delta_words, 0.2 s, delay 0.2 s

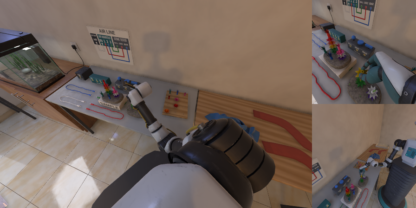R -172 548 515, -50 86 1, 1 -1 100, 1, tips 15 34 125, 16 58 126, 6 44 69, -10 41 61, -21 40 55. Base. Head -40 51. Camera 705, 0 78 63, 100 0 0

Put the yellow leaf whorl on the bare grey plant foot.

R right 1 down 51 tipaway 0 close 1t500504499i501496499m500500500r500499500l500500500 B500500500
